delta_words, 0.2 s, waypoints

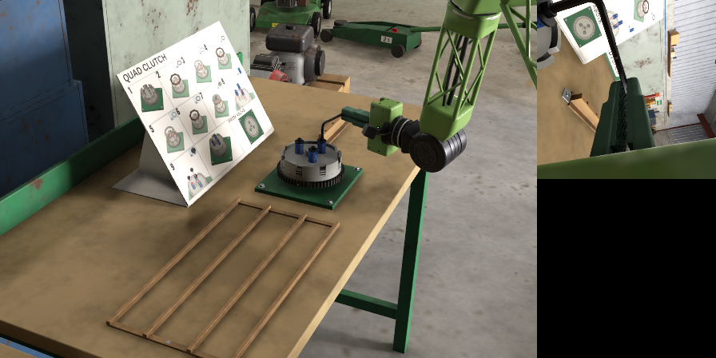R 166 632 1495, -74 -1 67, 0 -100 -2, 4. Base. Camera 765, 0 47 88, 100 -1 0

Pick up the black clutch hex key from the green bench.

R down 3 close 4 B500500500
